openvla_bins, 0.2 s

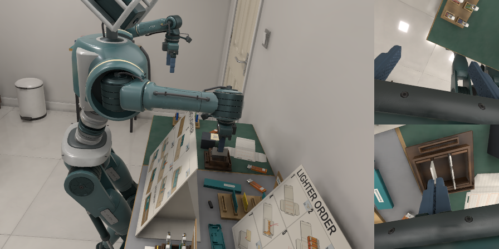R 137 99 1222, -10 88 46, 1 -46 89, 1. L -83 -285 1467, -11 88 46, 20 47 -86, 110. Base. Camera 708, 11 -88 -46

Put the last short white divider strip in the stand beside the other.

128 129 129 128 128 128 1 128 128 128 128 128 128 255 128 128 128
